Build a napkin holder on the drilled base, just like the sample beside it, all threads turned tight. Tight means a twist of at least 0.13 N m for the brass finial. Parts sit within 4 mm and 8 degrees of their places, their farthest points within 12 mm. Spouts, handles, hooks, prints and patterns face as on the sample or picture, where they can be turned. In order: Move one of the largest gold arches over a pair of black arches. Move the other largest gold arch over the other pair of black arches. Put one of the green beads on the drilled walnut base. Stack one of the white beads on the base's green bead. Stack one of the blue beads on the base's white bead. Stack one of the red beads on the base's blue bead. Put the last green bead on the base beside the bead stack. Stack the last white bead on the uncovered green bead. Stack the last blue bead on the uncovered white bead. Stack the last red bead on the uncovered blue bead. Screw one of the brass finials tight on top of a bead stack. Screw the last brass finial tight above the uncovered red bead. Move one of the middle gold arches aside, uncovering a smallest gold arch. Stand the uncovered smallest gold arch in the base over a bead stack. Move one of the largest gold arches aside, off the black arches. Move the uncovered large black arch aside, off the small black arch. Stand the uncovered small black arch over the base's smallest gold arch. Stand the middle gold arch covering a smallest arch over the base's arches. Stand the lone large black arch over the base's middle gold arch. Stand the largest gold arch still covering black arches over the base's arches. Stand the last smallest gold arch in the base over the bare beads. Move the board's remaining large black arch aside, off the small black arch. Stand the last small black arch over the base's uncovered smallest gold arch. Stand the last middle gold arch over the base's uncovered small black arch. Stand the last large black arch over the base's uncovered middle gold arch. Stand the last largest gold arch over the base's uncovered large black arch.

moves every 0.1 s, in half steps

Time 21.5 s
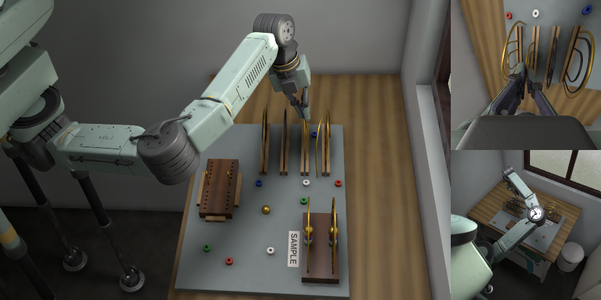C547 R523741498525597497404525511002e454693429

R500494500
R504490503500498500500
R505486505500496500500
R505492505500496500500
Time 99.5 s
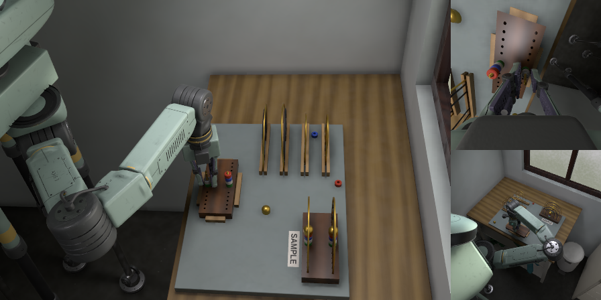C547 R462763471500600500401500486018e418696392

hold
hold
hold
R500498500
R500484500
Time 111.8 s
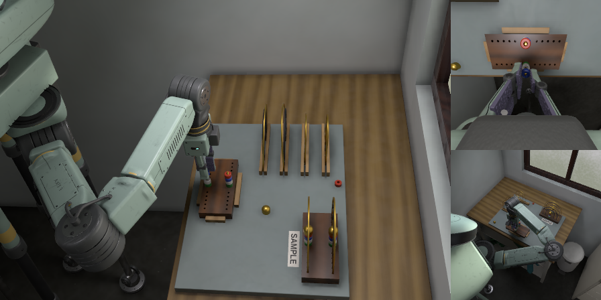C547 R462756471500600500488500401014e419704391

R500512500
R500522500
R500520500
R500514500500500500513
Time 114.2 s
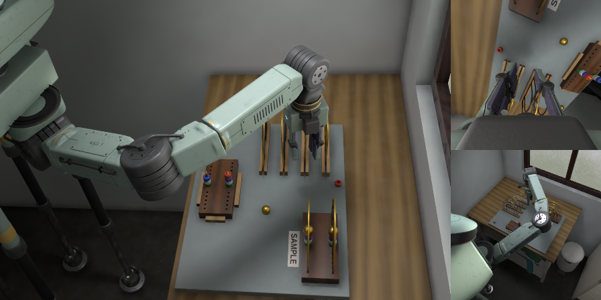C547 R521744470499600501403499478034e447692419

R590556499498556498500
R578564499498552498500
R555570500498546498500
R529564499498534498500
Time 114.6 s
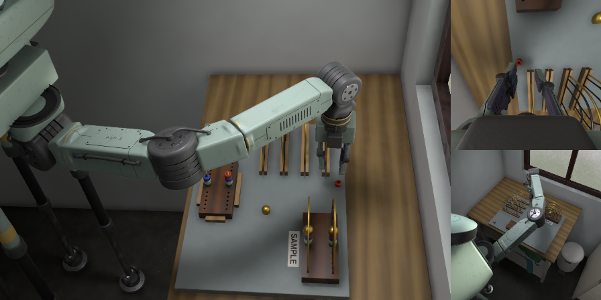C547 R538758470499600500402499520034e457699430

R513550498498518498500
R504530501500506498500
R500512502
R498504500
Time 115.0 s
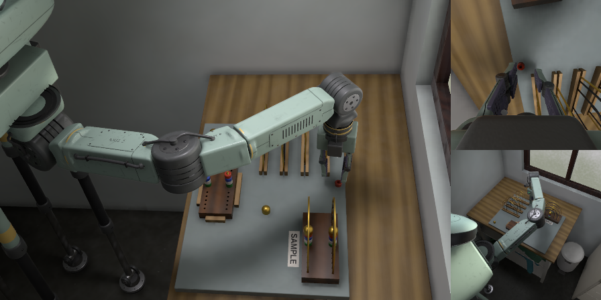C547 R539764470500600500403500525034e458703431

hold
hold
R507506497
R511514494
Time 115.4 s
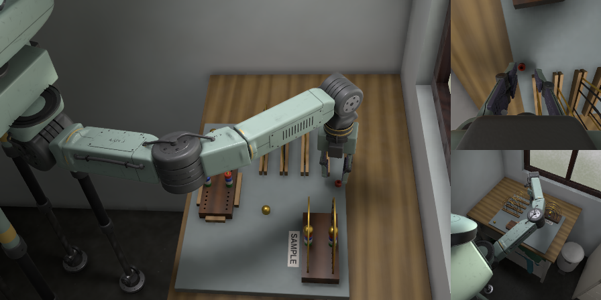C547 R540765469500600500403500525034e458703431

R511524494
R511528496
R507526497
R500522498
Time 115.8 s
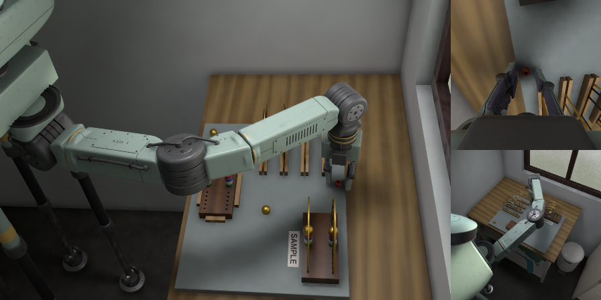C547 R542770468500600500403500525034e459706432

hold
R500504500
hold
R500500500500500500476
hold
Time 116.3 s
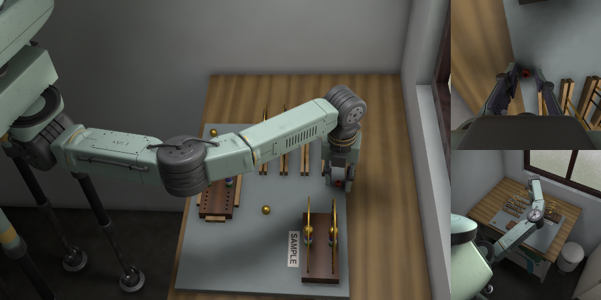C547 R541771468500600500403500525031e459707432

hold
hold
hold
hold
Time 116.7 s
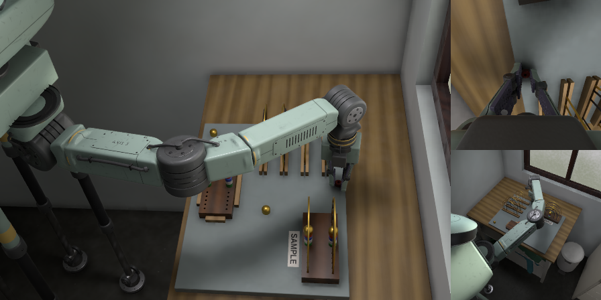C547 R541771468500600500403500525015e459707432

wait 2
R500500500500500500492
hold
R500492500
R500476500
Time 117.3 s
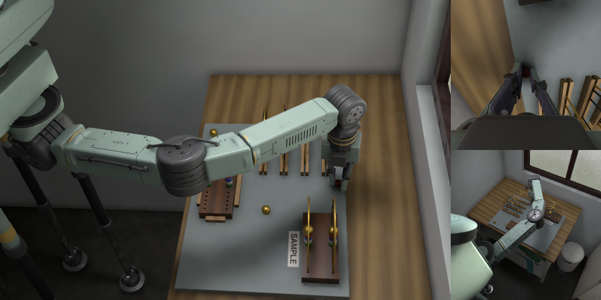C547 R541770468500600500403500525014e459707432

R492456500500498500500
R473438501500494500500
R449434500500492500500
R426438502500488500500
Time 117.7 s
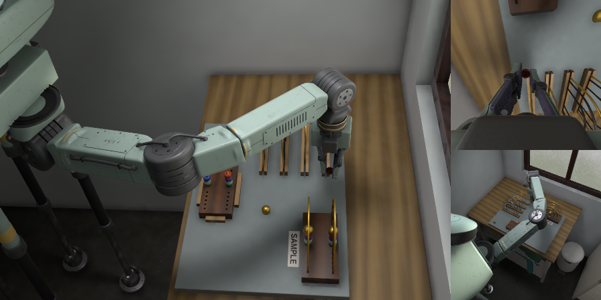C547 R534757468501600500402501520014e455700427

R410452503500486502500
R402464504500484502500
R399476505502484502500
R393484506501484504500
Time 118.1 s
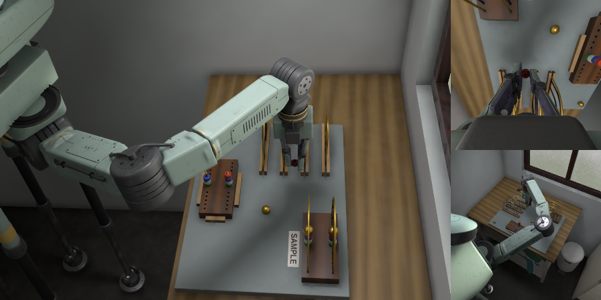C547 R515750469502600500401501510014e443692414

R395490504499486504500
R395494506500486502500
R397496507502484502500
R395496504502484502500
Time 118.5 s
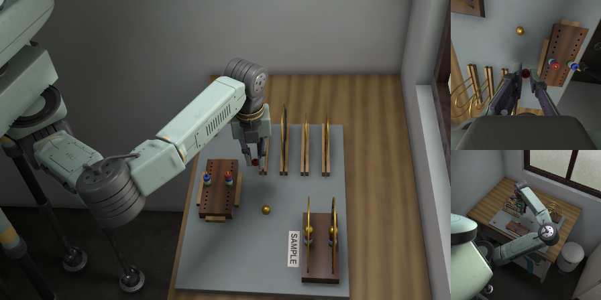C547 R490748470501600500400501497014e431688404

R397498505502486502500
R395502506499484504500e454512463
R404504504499486504500e466530467
R420504503502492502500e469526472
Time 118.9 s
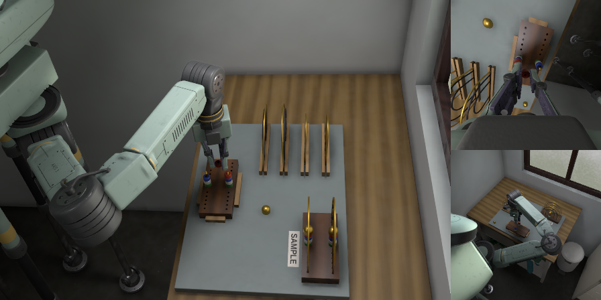C547 R471748471501600500401501487014e421690396

R445508502502496502500
R473514503
R495516503
hold
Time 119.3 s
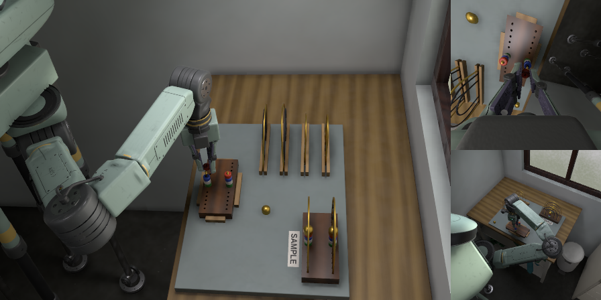C547 R463751472500600500401500486014e418692394

hold
hold
R500500498
R499502496
R495504495
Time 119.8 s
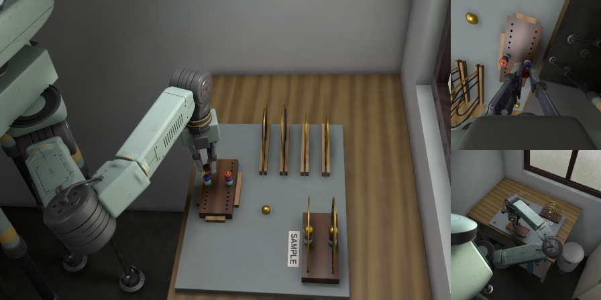C547 R463751471500600500401500486014e418693393

R494504497
R496506497
R500508498
R500510500
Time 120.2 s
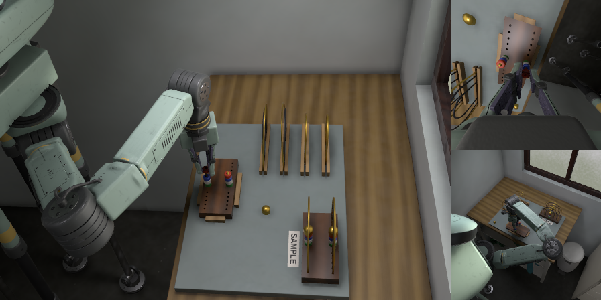C547 R463753471500600500401500486014e417693393

R500510500
R500512500
R500512500
R500512500
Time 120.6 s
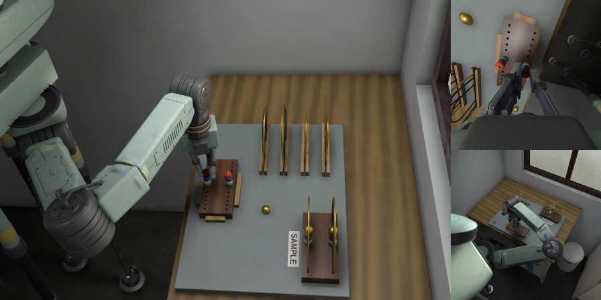C547 R463755471500600500401500486014e417694392

R500510500
R500510500
R500510500
R500508500
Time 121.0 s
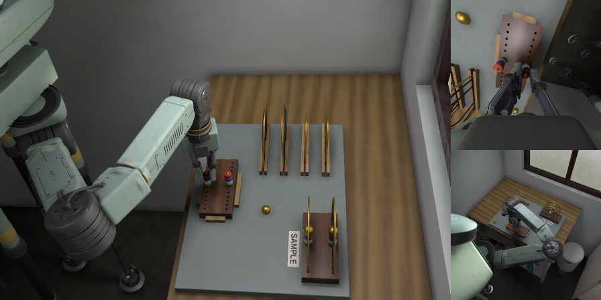C547 R463757471500600500401500486014e417695392

R500500500
hold
hold
hold
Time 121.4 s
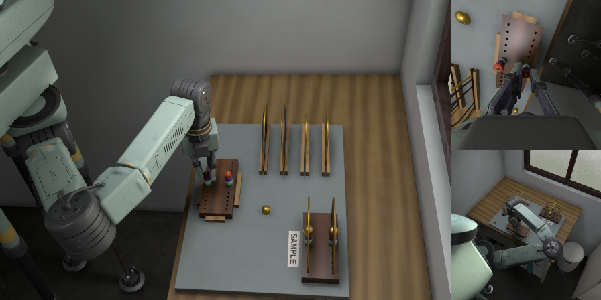C547 R463757471500600500401500486014e417695392

hold
hold
R500500500500500500514
hold
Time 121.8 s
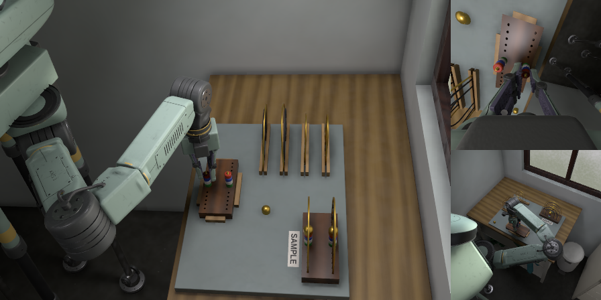C547 R463757471500600500401500486017e417695392

hold
hold
hold
hold
R500496500
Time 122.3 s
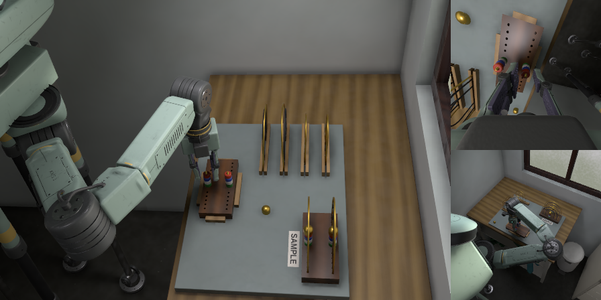C547 R463757471500600500401500486028e417695392

R500484500500498500500
R502466498500492500510
R513444494500476500500
R527432485500460500500
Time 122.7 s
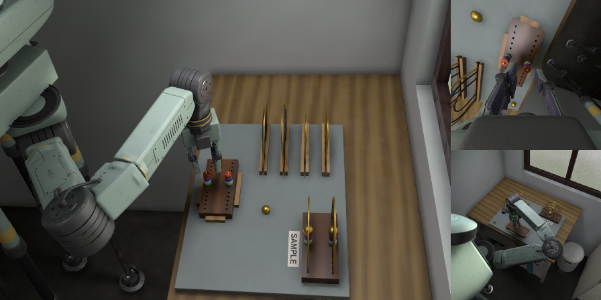C547 R465748470500600500404500473038e417693393

R548438473500450500500
R566454464500446500500
R579480458500444500500
R584506457498442500500e524510511
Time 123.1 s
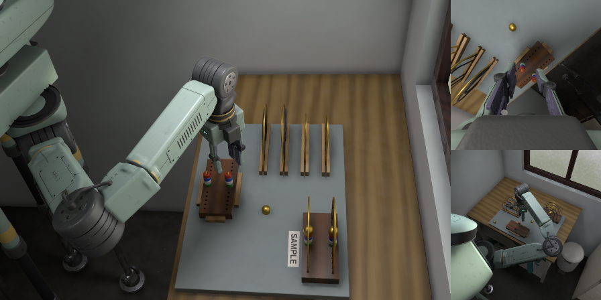C547 R477740463500600501419500442038e421696394

R582528457498442500500e520504510
R573544459498444498500e519520506
R564564465498444498500
R550576473500446498500
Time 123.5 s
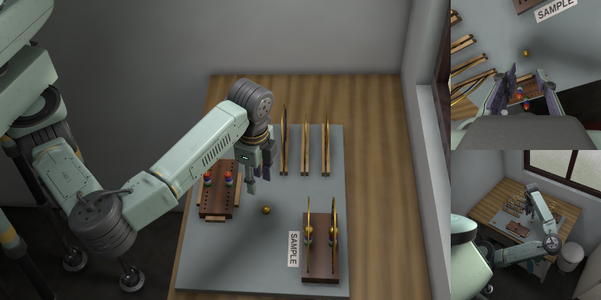C547 R493749454499600500451500413038e426701396

R532574482500454498500
R516564491498466498500
R507544497498480498500
R500526500
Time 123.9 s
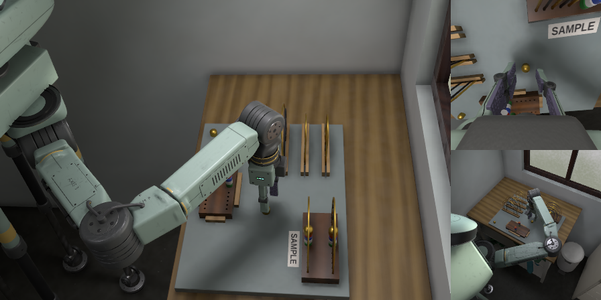C547 R498763452500600500476500403038e427709395

R500512500
hold
hold
R498502502
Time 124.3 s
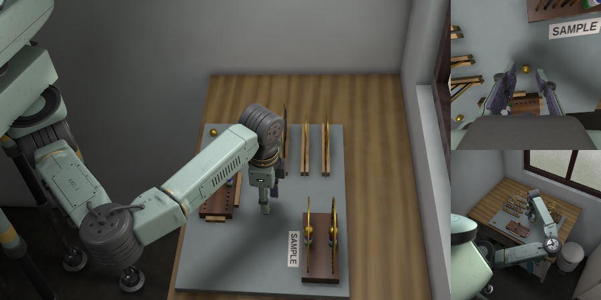C547 R498764452500600500476500403038e427709395

R496514501
R496528501
R496534501
R498532500500500500475
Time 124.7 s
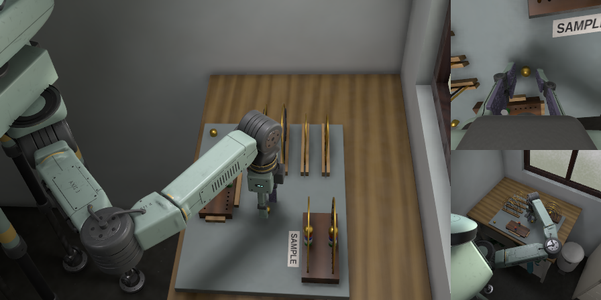C547 R497770452500600500476500403038e427712395

R500518500
R500506500
hold
hold
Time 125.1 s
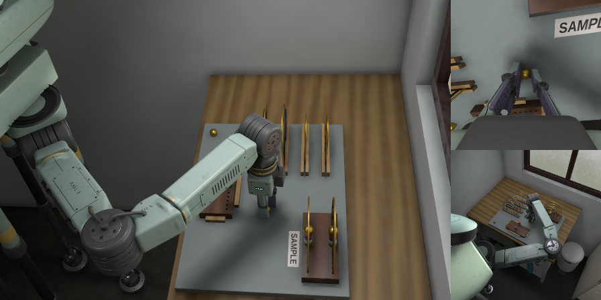C547 R497771452500600500476500403019e427713394

hold
hold
hold
R500498500500500500492
R500484500500498500500
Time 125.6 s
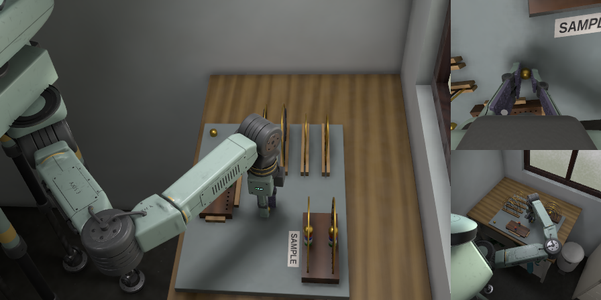C547 R497771452500600500476500403018e427713394

R495468503500494500500
R486448510500476500500
R476436518500458500500
R466430528500448500500
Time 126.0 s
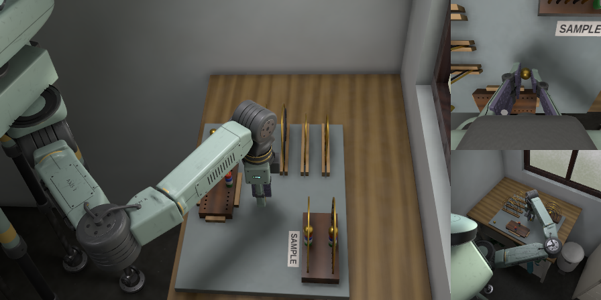C547 R495763453501600500488500401018e426708394

R458436537500444502500
R447446545500440502500
R442464548500444502500
R444482546500450500500
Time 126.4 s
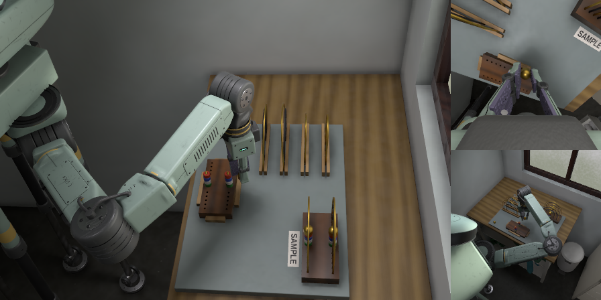C547 R483749463500600500535500406018e426704395

R452498538500462502500
R471510523502478502500
R490516508
R500512500
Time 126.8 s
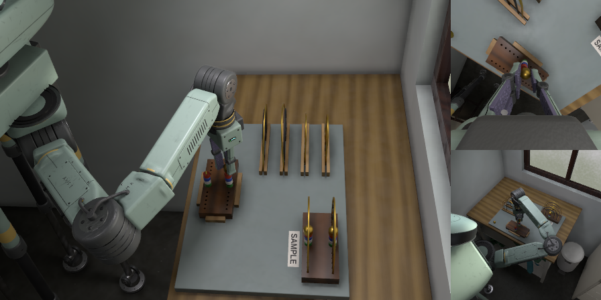C547 R476750468500600500552500415018e426705395

hold
hold
R500500500
R500502502
R497502504
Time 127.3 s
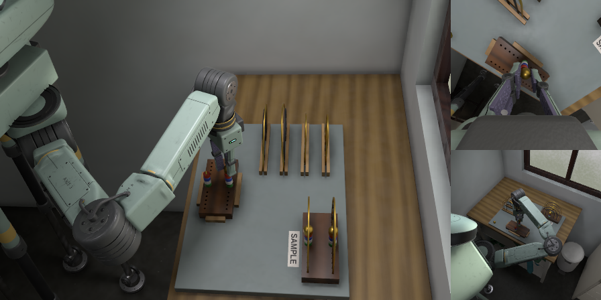C547 R476751469500600500552500414018e426705395

R497504504
R497506504
R498508502
R498508500
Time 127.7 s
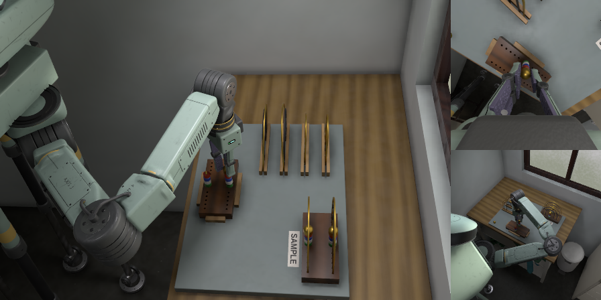C547 R476753469500600500552500414018e426706395

R500508500
R500508500
R500508500
R500508500
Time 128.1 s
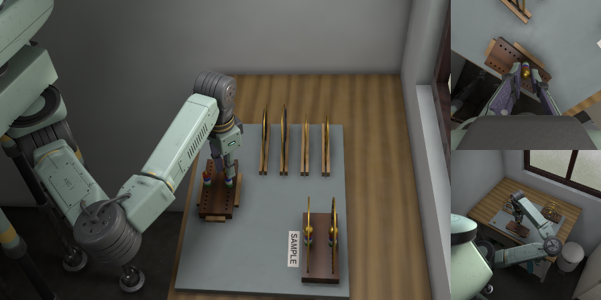C547 R476754469500600500552500414018e426707395

R500500500
hold
hold
hold
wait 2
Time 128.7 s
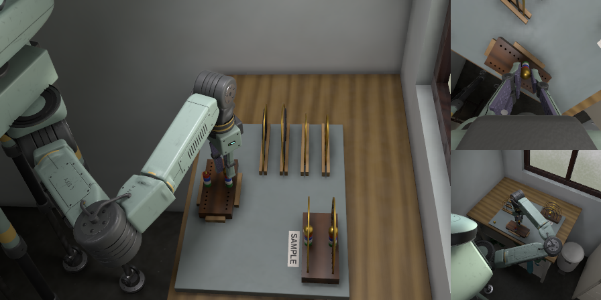C547 R476754469500600500552500414018e426707395

R500500500502544500500
R500500500502586502500
R500500500500604502500
R500500500500606500500
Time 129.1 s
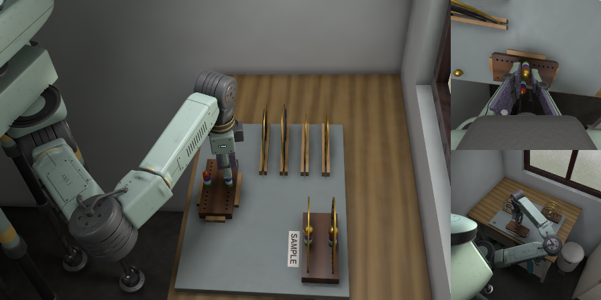C547 R476754469500600500493500400018e425703395

R500500500500604500500
R500500500500604500500
R500500500500604500500
R500500500500606500500
